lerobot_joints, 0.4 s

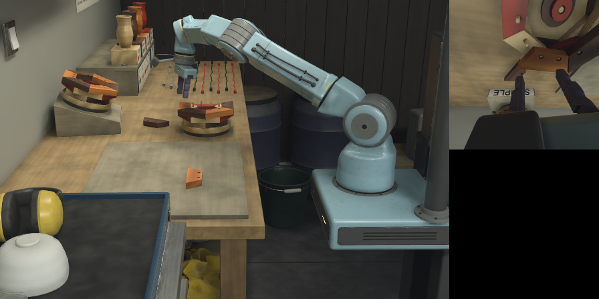R joints 25 62 -54 53 24 99 61, 568 -457 122, 14 6 -99, -37 93 0, 48. Torso joints 498. Camera 429 1436 603, 0 -94 -34, -100 0 0
{"j1.pos": 25.0, "j2.pos": 62.3, "j3.pos": -53.9, "j4.pos": 52.7, "j5.pos": 24.4, "j6.pos": 98.9, "j7.pos": 61.2, "grip.pos": 66, "t1.pos": 497.8}

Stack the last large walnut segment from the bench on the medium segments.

{"j1.pos": 25.0, "j2.pos": 69.8, "j3.pos": -61.5, "j4.pos": 42.6, "j5.pos": 37.1, "j6.pos": 94.6, "j7.pos": 100.8, "grip.pos": 66, "t1.pos": 497.8}
